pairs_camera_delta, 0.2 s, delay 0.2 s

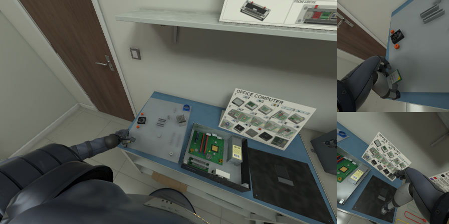R 513 148 339, 0 65 76, 37 -71 60, 96, tips 15 -12 123, 21 106 124, 4 106 125, -13 107 122, -28 104 102. L -280 195 774, 0 65 76, 8 76 -65, 29, tips 16 -16 107, 16 -77 108, 6 -44 74, -10 -40 66, -21 -39 60. Base. Camera 728, 0 -65 -76

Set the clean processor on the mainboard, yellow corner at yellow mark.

R: position x=+0 y=+0 z=+0 | L: position x=+0 y=+8 z=+8 grip=+1 thumb thumb_x=+0 thumb_y=+1 thumb_z=+0 index index_x=-1 index_y=+0 index_z=+0 middle middle_x=+0 middle_y=+0 middle_z=+0 ring ring_x=+0 ring_y=+0 ring_z=+0 little little_x=+1 little_y=+0 little_z=-1 | base forward=+0 left=+0 turn_left=+0.0
